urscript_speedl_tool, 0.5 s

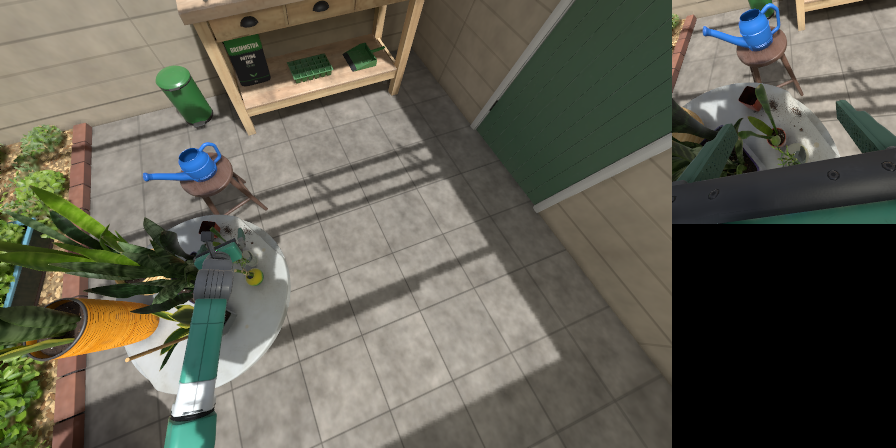R -359 679 208, -34 64 69, 89 -1 45, 110. Camera 1529, 0 93 36, 100 0 0

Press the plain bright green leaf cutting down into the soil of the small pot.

speedl(in_tool([0.044, -0.006, 0.014, 0.51, 0.01, -0.43]), a=5)
rq_move(76)
